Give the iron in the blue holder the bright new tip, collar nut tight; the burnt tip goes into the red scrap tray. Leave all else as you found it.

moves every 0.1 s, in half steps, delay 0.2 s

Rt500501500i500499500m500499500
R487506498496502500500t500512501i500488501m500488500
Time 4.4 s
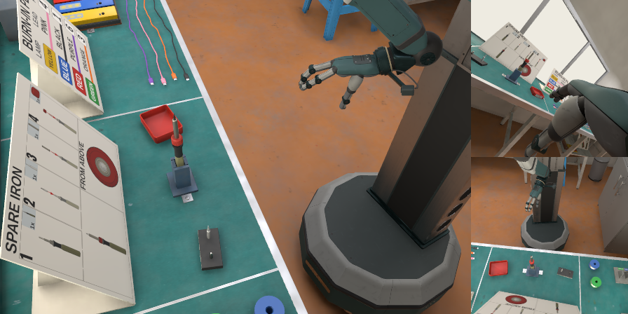C550 R559674449453588498412453507096t515488623i521606624m504606625e547578454

R466514491488504502500t500511501i500487501
R441510486479506502500t500514501i500487501m500488500
R416494483469510501500t500513500i500488500m500488500
R403478484465512498500t500513500i500489500m500488500
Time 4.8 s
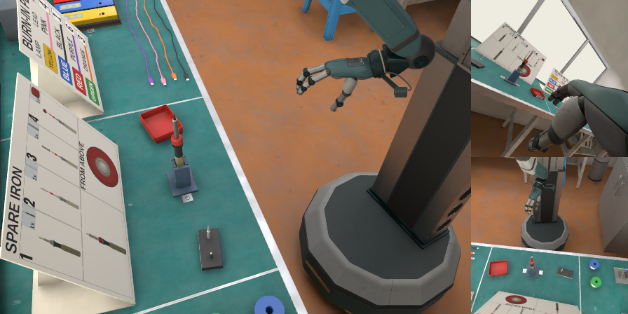C550 R554676448452587493413453511081t515498624i521594625m504596625e547577453

R400468483465512498500t500512500i500490500m500488500
R401462485466512495500t500512500i500489500m500488500
R404460485466514495500t500501500i500497500m500496500
R405458483466514495500t500508499i500494499m500497499
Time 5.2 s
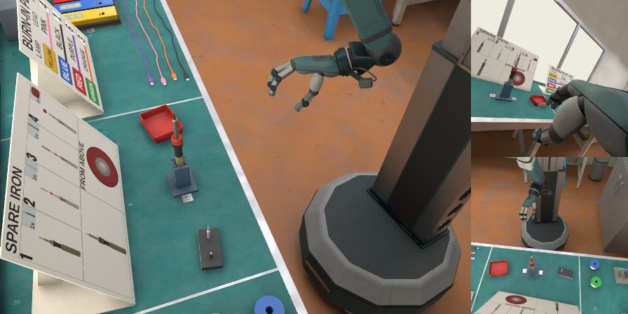C550 R534671443451584475414459530053t515513624i521581626m504582625e545563450

R404458481466514495500t500502500i500496500m500495500
R405460478466514495500t500503500m500495500
R407462475466514495500t500502500i500498500m500496500
R410464466465512494500t501512498i500492498m500497499
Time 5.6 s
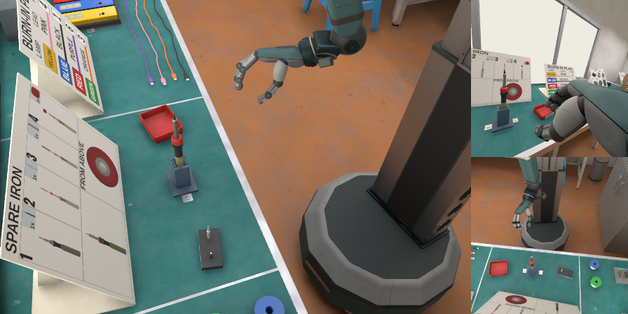C550 R512662438451577459417473548040t515519624i521574625m504575625e546546448

R411468457462512493500t500501500i500499500m500499500
R420482447468508492500t500507499i500495499m500497499
R430500440481502490500t499496501i500504501m500501501
R446512445493496490500
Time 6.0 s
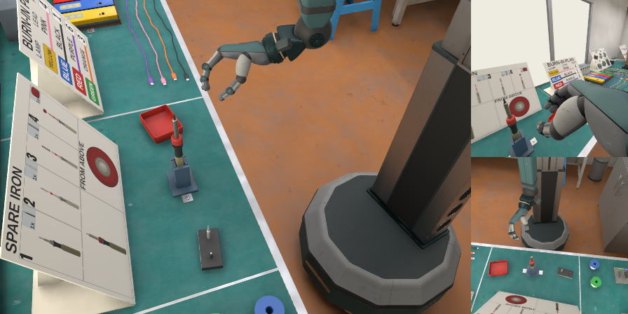C550 R491655427451565442421494561031t515524624i521569625m504572625e548537443

R464520458501492493500t500496501
R481516476504494495500
hold
R500500500
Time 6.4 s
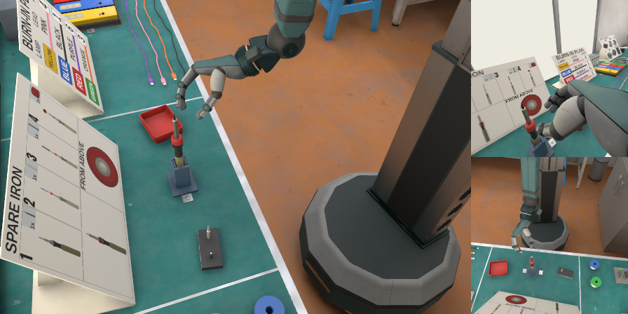C550 R483658418456566439419500558035t515522624i521572625m504573626e548539438

hold
hold
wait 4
R494504492509494495500
R487510484518486491500
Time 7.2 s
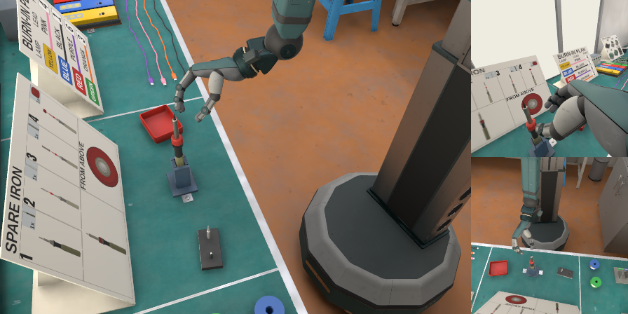C550 R483658418457567439418500558036t515522625i521572625m504573626e548539438

R479514477526480486500
R474518473532474483500
R474522468534470482500
R477526469530470484500
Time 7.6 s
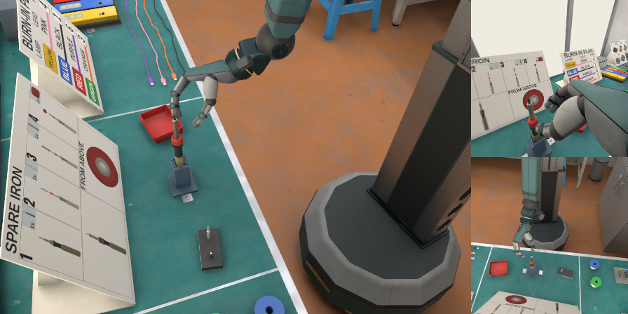C550 R480661414470578446412499548036t515522625i521572625m504573626e549539436

R482526475524476490500
R489522483517482493500t500506500i500495500m500494500
R495512491
Rt500506500i500495500m500494500
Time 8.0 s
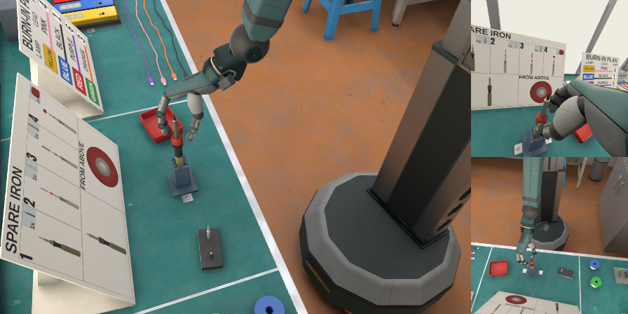C550 R476667409487590459404500529036t515522625i521572625m504573626e549542433

R502500499500500500500t500505500i500494500m500494500
Rt500505500i500495500m500494500
Rt500505500i500494500m500494500
Rt500501500i500499500m500499500
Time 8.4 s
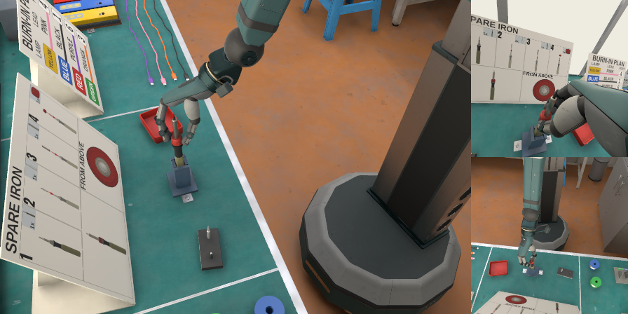C550 R476668408489591461404500527023t515528625i521566626m504566626e549543433

Rt501512496i500493498m500496498
Rt502524491i499486495m500493496
Rt503532487i499480492m500489495
Rt503529487
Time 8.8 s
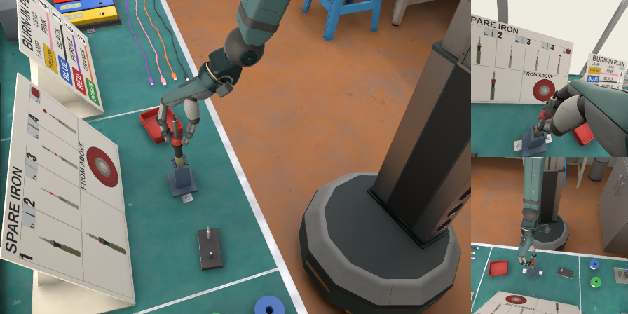C550 R476668408489591461404500527017t516531625i521563626m504563626e549543433

Rt503529488i499479492m501489496
hold
hold
R500498500
hold
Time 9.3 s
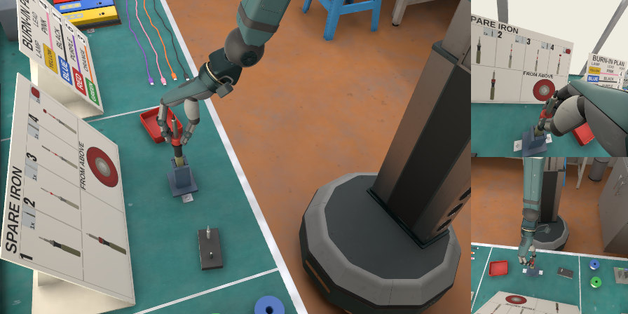C550 R476668408489591461404500527015t516532624i522562625m504561625e549543433

hold
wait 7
R499496498511488499500
R498496496520478496500
R497496495525472496500
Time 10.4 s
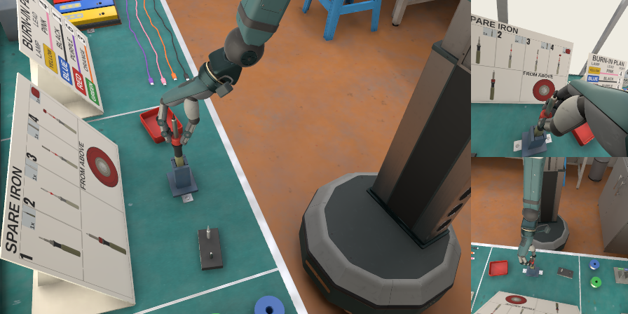C550 R476668408491592463403500524015t516532624i522562625m504561625e549543433

R497496495526468498500
R498496492529464498500t500530487
R498496492530462500500
R499496494530460502500
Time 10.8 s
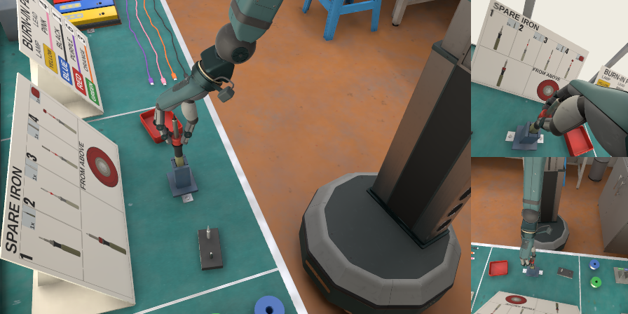C550 R476668408498598478400499504014t519531624i522561625m504560625e549542432

R499496494530458505500
R501498493529458507500t496529487
R502498495530458509500
R502498495529458512500
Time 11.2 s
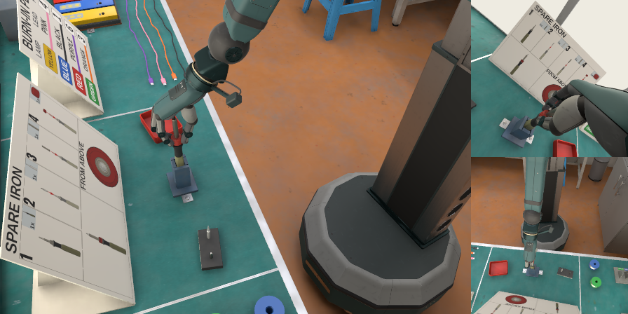C550 R476668407500600500403500474013t521533624i522560625m504560625e549542431

R502498495527460513500
R504500495525462514500t495528488m501489494
R503500496523464517500
R502500499520470517500
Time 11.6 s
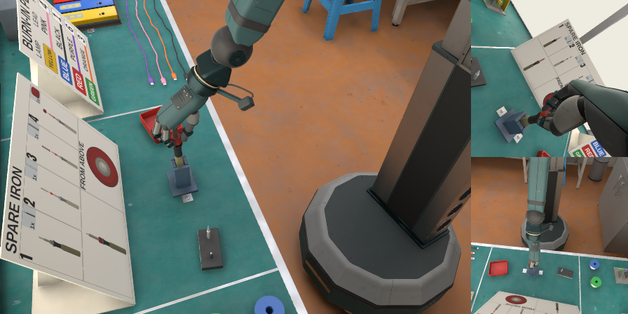C550 R476668407488597519416500446013t518533624i522560625m504562626e550542429

R502500499517474516500t498522492i498488495m501490495
R500500500510484510500t500508498i499496499m500496499
Rt501500500i500502501m500501500
Rt502498500i501504501m500503500
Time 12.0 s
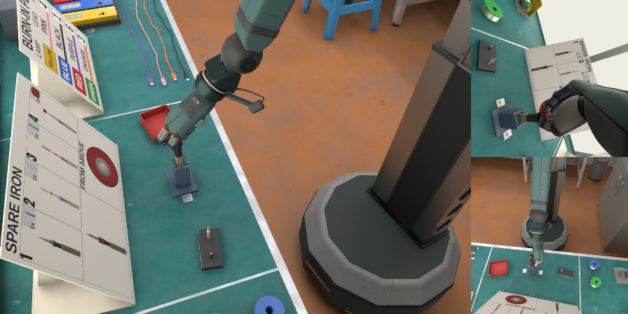C550 R476668406472592528429500429014t515531624i522558624m504563626e550542427

R497500504500500500500t501497499i501506500m500505499
Rt499485499i500518500m500516499
Rt498475499i499526499m500517499
R500500500t498480500i499519500m500516499
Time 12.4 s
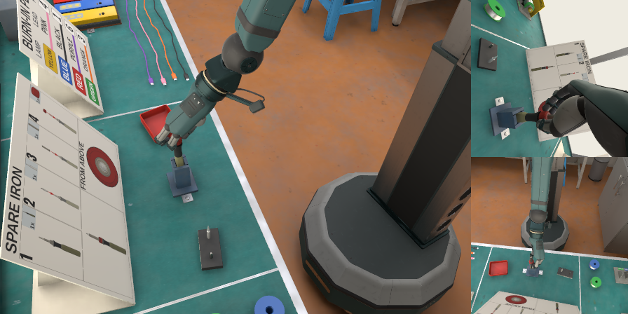C550 R476668407471591529430500429022t517528624i523564625m504567626e550542427

Rt499491500i499508500
Rm500503500
Rt500502500
hold
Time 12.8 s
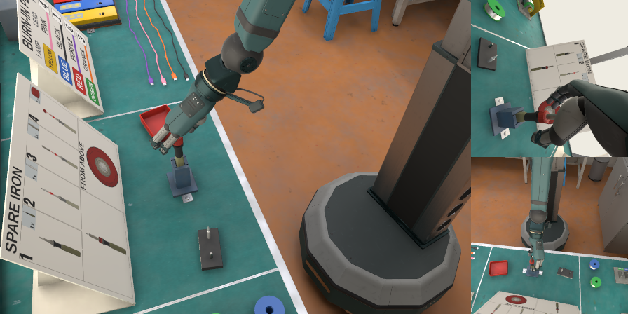C550 R476668407471591529430500429062t515508624i522585625m504585625e550542427

R502498499501498502500
R513490495506492506500
R528478489508484511500
R539466488511478521500
R548460493511478528500
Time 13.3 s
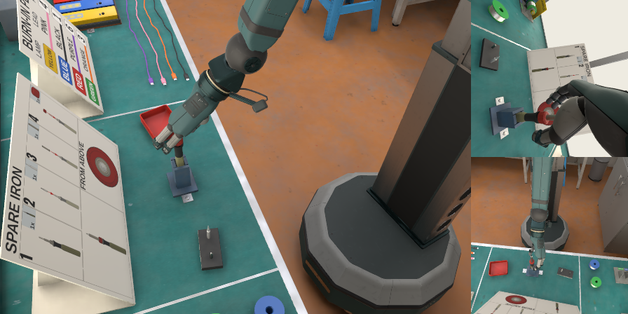C550 R478666406467590529433499426060t515509624i522584625m504584625e551540427

R546478505509482534500
R542506519506486537500
R538542529507488544500
R536570533510490549500
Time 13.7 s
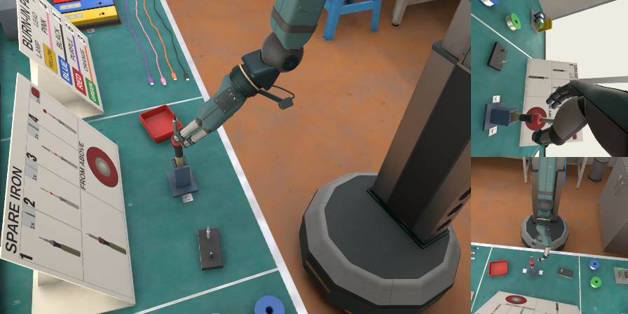C550 R488660406441575529447490416060t515509624i522584625m504584625e553536424

R526582523511490551500
R513580511512490548500
R504562503511494537500
R500544496507496526500
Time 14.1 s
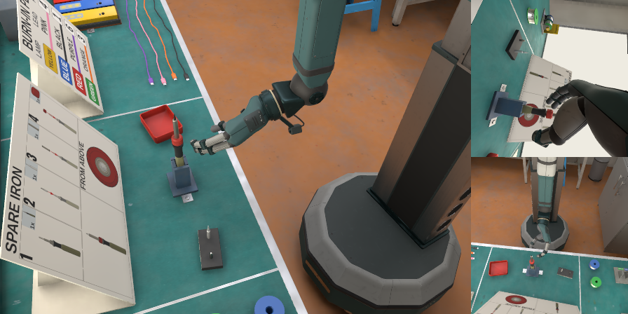C550 R492673411419551528457480412060t515509624i522584625m504584625e549556424

R497522495503498514500
R499508498
R502502499
hold
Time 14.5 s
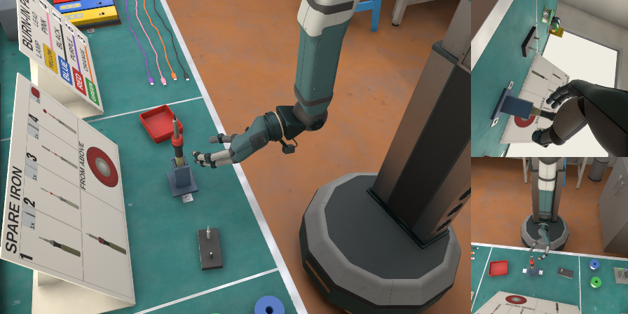C550 R491680410411536528463477410060t515509624i522584625m504584625e551575424

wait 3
Rt505502501i500504500m500501500
Rt531519499i501516498m500512501
Rt552543486i503540488m500536498
Rt550564468i504549477m500550490
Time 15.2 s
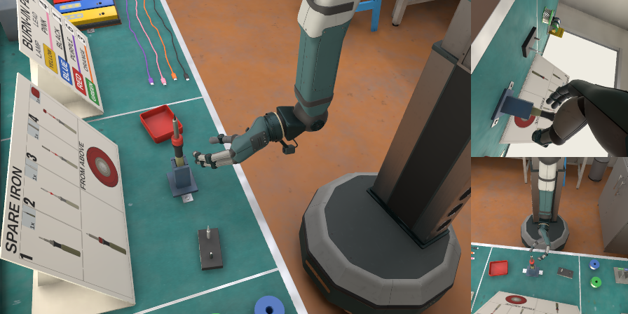C550 R491680410411536528463478410060t518510625i522586625m504585625e551575424

Rt520573455m501549481
Rt490559460i502518486m501535479
Rt481534477i501508492
Rt487511494i501506493m500509492
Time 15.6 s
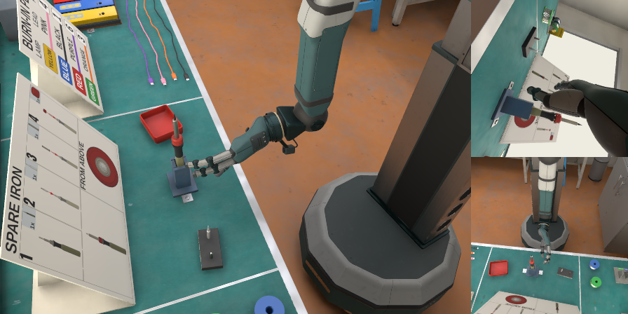C550 R491680410411536528463477410041t576581588i525636605m504640614e551575424

Rt493503500
R488500504t497501500
R470500507501504502500m500501499
R448500512500506500500t499501499m500501498
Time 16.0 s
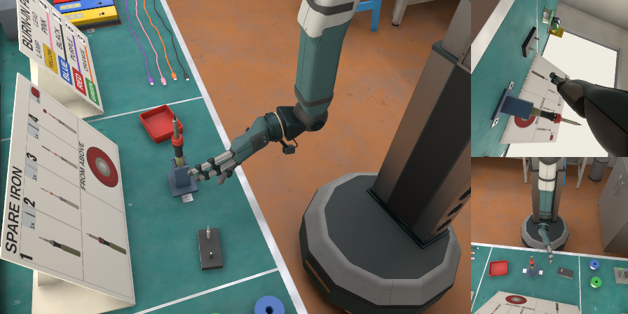C550 R491680410411536528463477410030t558602575i526642598m504654602e551575424

R429500515500506500500
R424500515500506500500m500501498
R431500516500506500500m500501498
R450500524499506498500
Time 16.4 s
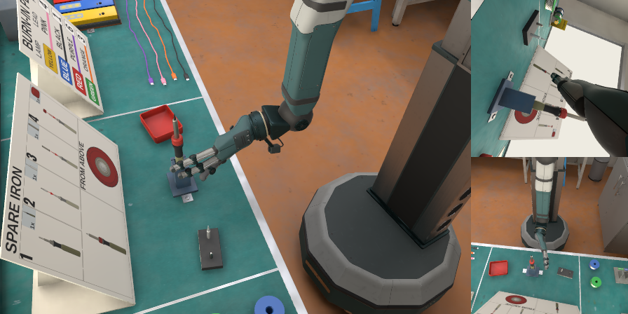C550 R481680412412535531460478411029t556604574i527643596m504653603e550577427

R471500540499508498500
R506498549500508500500
R543498547500506500500m500502497
R561500551497506499500m497500499
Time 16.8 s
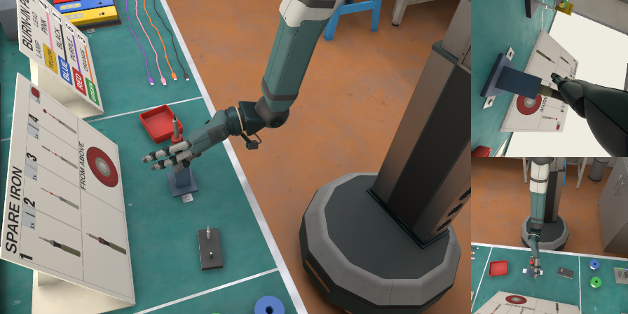C550 R469680419414536536455478414028t555604574i527643597m505651605e550579432

R566502556496508500500m496499501
R557502547
R541502526
R520500496497500499500m494496505
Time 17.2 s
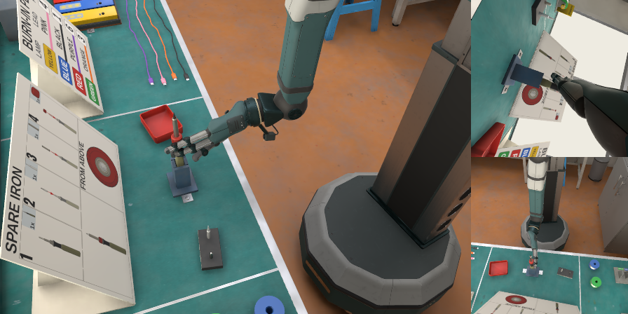C550 R484680428415535540452479415032t555604574i527643596m509659595e548576435

R505500466497494499500m493496504
R478500455497492499500m495496503
R446498463m499501498
R428498470m502503496
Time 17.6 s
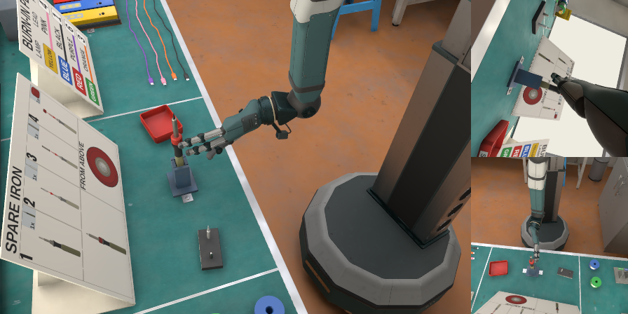C550 R487680424414536537454478414029t555604574i527643596m502652604e549576432

R425498465500496500500m503504495
R439500467
R463500477
R483498502499502498500
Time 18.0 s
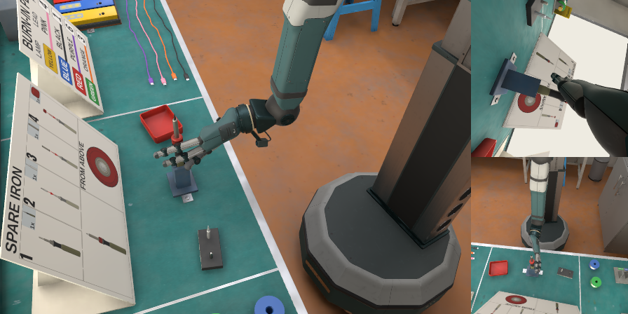C550 R473680418413535535456478413028t555604574i527643596m503651605e550578431

R499500532499506498500
R522500545500508500500
R549500546500506500500m500502498
R564502552497506499500m498500500
